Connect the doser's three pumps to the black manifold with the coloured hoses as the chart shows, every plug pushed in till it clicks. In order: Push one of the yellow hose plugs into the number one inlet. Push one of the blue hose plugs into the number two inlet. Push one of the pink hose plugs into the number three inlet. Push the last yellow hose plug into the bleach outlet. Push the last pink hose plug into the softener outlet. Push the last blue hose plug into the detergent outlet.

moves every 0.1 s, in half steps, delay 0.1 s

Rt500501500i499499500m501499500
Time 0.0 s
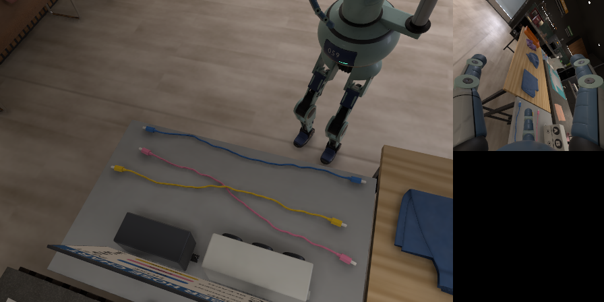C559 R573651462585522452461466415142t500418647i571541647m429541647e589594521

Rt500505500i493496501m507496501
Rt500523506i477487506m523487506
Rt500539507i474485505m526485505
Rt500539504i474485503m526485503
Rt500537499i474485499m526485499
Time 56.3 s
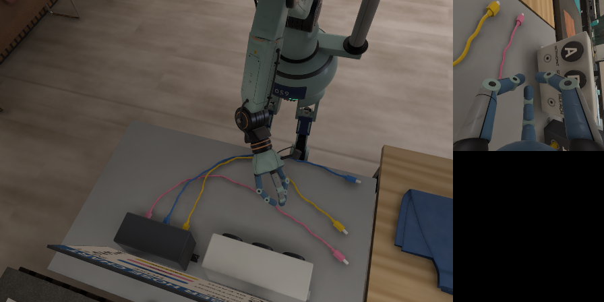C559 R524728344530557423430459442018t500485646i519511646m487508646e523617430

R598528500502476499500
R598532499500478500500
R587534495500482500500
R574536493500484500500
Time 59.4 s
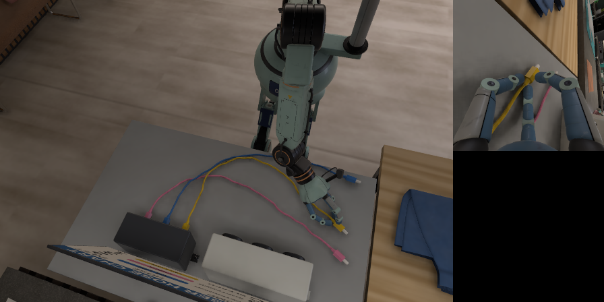C559 R563749336552558437452459422019t500483646i519511646m487507647e535635413

Rt500506500m501502499
Rt500511500m502502499
Rt500514499
Rt500510499m507496500
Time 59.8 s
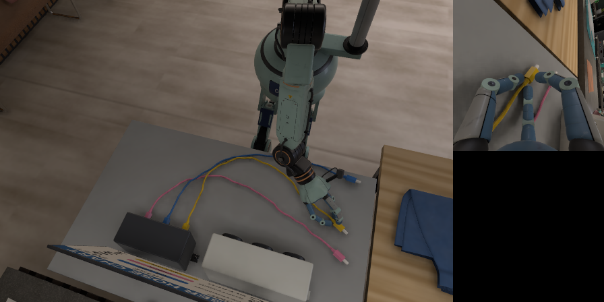C559 R563748336552558437452459422018t500486647i519511646m487508647e535635413

Rm508495499
Rm510492499
Rt500504498m511490498
Rt500505496m511488496
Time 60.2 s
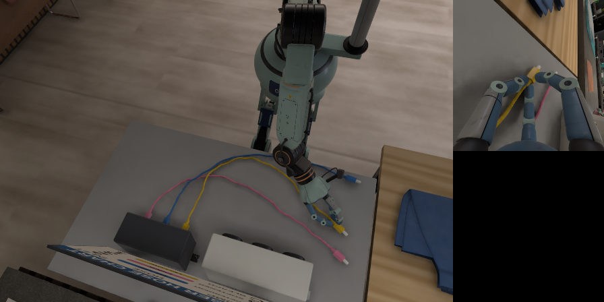C559 R563748335552558437452459422013t500492648i519511646m488508649e535635413

Rt500505495
Rt500507494
Rt500510493
hold
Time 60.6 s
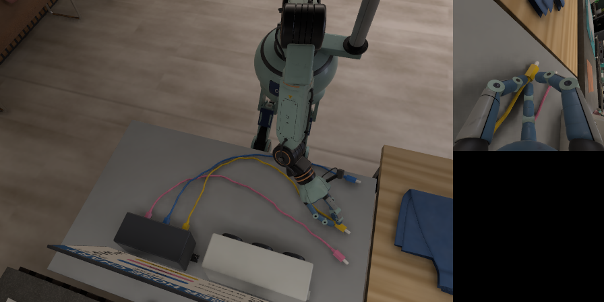C559 R563748335552558437452459422012t500489647i519511646m491506650e535635413

hold
hold
R499482498
R494462497500504500500
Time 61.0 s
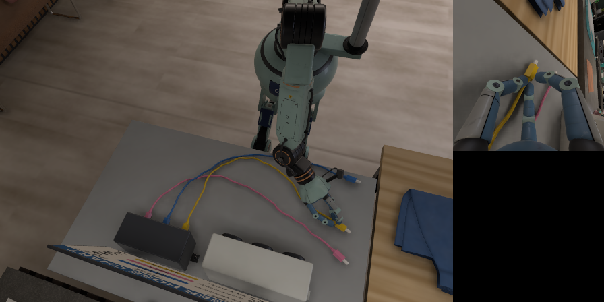C559 R563748335552558437452459422011t500491645i519511646m491506650e535635413

R483448494500510500500
R471440489500518500500
R456438483500526500500
R447442479501532502500
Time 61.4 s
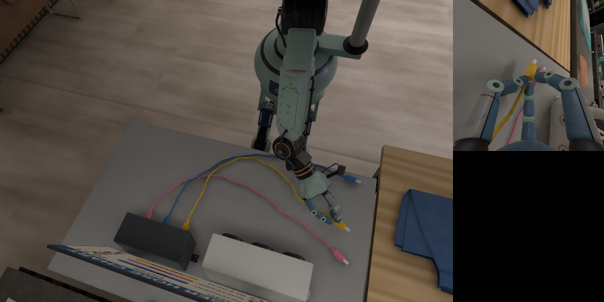C559 R560740334549558435448459425011t500491645i519511646m491506650e535627418

R444454481501536502500
R444462481501536502500
R443468484500536500500
R445474487500536500500
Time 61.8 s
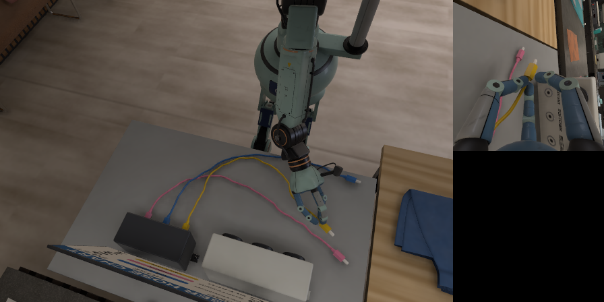C559 R547727329528559424429460442011t500491645i519511646m491506650e536619425

R445482492501538502500
R445486496501538502500
R446492498501538502500
R444496499501538502500
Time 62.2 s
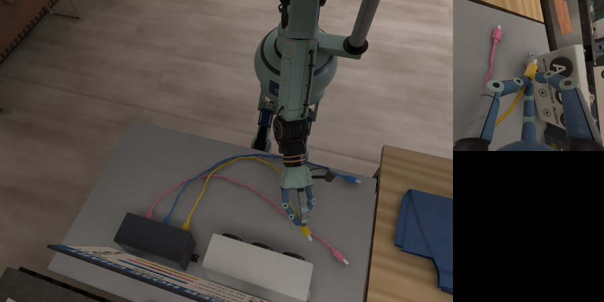C559 R535723327510559420417460461011t500492645i519511646m491506650e536616428

R444500501501536502500
R439506506501536502500
R432514510501538502500
R424524515501536502500
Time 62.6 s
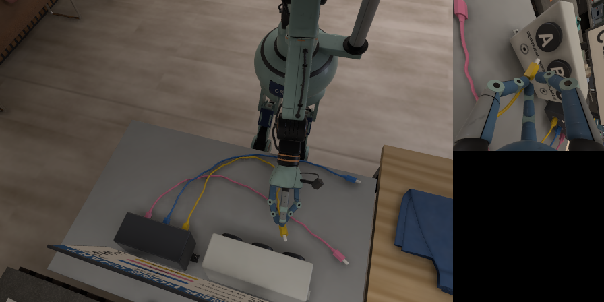C559 R521722328485559421409460487010t500493644i519511646m491506650e537616428

R419536520501528502500
R420544521500522500500
R431546511500516500500
R444544499501510502500
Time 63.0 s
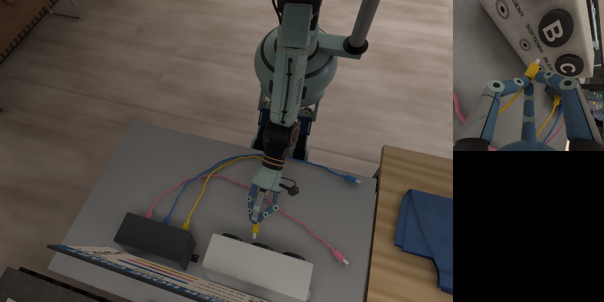C559 R503730332468560426408460507010t500493644i519511646m491506650e532620425

R461536487501506502500
R478526480
R490514487
hold
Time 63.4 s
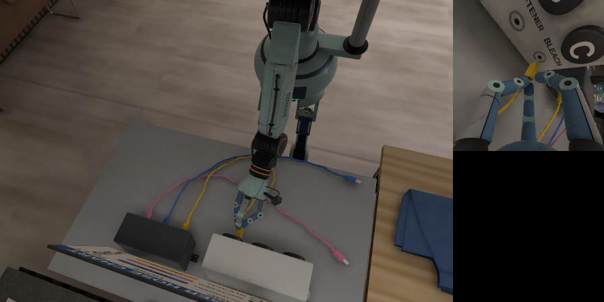C559 R494737330464560429409460511010t500493644i519511646m491506650e528627420

hold
hold
hold
R498498497504504500500
R496498493510510497500
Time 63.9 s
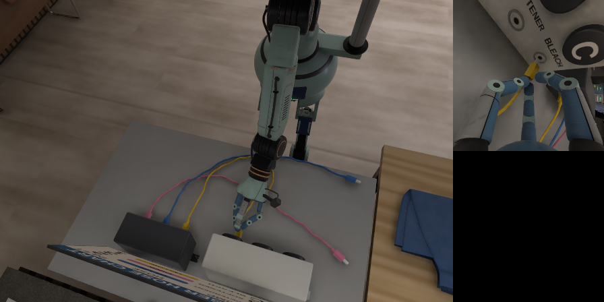C559 R494738329464560428409460512010t500493644i519511646m491506650e528628419

R495498491511512496500
R497498490511510496500
R498498488508506498500
R497500486504502500500
